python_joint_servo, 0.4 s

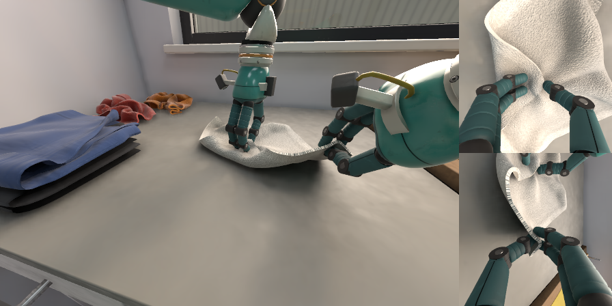R joints 120 51 -119 144 20 -76 140, 434 -85 859, 70 19 -69, 71 -7 70, 0, tips 0 -6 146, 12 4 147, -12 4 148. L joints 102 42 -81 91 -91 82 49, 498 61 821, -4 3 -100, 93 -37 -5, 24, tips 0 20 145, 12 -20 146, -12 -21 146. Torso joints 423. Base. Head 14 32. Camera 189 22 978, 83 21 -52, 25 -97 0
right.servo_j([2.086, 0.898, -2.083, 2.505, 0.353, -1.326, 2.436])
right.gripper.move(0.000)
right.move_thumb(0.000, -0.006, 0.146)
right.move_index(0.012, 0.004, 0.147)
right.move_middle(-0.012, 0.004, 0.148)
left.servo_j([1.772, 0.736, -1.421, 1.588, -1.588, 1.430, 0.858])
left.gripper.move(0.024)
left.move_thumb(0.000, 0.020, 0.145)
left.move_index(0.012, -0.020, 0.146)
left.move_middle(-0.012, -0.021, 0.146)
torso.move(0.423)
base.move(0.000, 0.000, 0.000)
head.move(0.250, 0.550)

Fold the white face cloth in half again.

right.move_thumb(0.000, 0.026, 0.123)
right.move_index(0.012, -0.021, 0.132)
right.move_middle(-0.012, -0.025, 0.131)
left.servo_j([1.768, 0.748, -1.422, 1.613, -1.592, 1.427, 0.870])
left.gripper.move(0.011)
left.move_thumb(0.000, 0.013, 0.146)
left.move_index(0.012, -0.014, 0.147)
left.move_middle(-0.012, -0.014, 0.147)
head.move(0.252, 0.549)
